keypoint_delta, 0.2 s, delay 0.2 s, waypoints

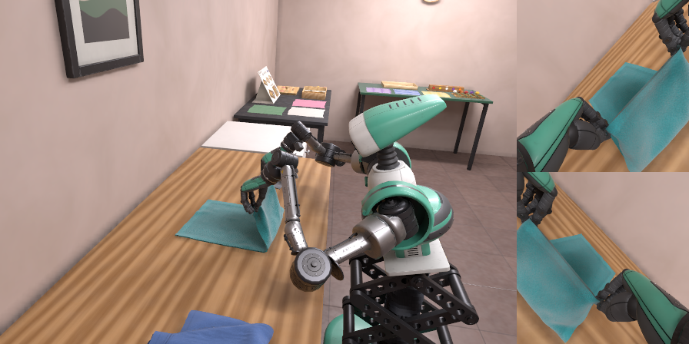R 67 598 1341, -1 100 -1, -100 -1 -3, 0, tips 15 46 123, 23 54 127, 4 44 122, -12 47 122, -28 49 109. L 8 598 1115, 0 100 0, 88 0 -48, 0, tips 16 -43 125, 22 -53 126, 5 -51 126, -12 -47 122, -28 -49 110. Base. Camera 1540, 1 39 92, 100 -3 0

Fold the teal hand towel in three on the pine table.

R464525505522498500522502500t506533480i495474488m501496498r500501500l500500500 L461531516518496488518500488t505461478i496525488m499510494r500499500l500500500 B500501500
